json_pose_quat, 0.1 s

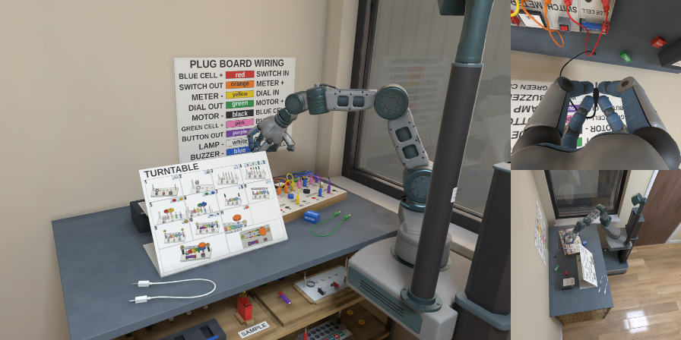R 670 175 236, 66 21 -73, 30 81 51, 17, tips 0 -18 158, 18 0 157, 0 18 156, -18 0 156. Base. Camera -468 866 610, 81 -49 -33, -51 -86 2
{"arm": {"position": [0.670, 0.175, 0.236], "rotation": [0.312, 0.237, 0.898, 0.200], "gripper": 0.017, "thumb": [0.000, -0.018, 0.158], "index": [0.018, 0.000, 0.157], "middle": [0.000, 0.018, 0.156], "ring": [-0.018, 0.000, 0.156]}, "base": [0.000, 0.000, 0.000]}

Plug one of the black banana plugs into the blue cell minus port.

{"arm": {"position": [0.641, 0.158, 0.185], "rotation": [0.299, 0.280, 0.898, 0.160], "gripper": 0.003, "index": [0.018, 0.000, 0.158], "middle": [0.000, 0.003, 0.148], "ring": [-0.003, 0.000, 0.148]}}
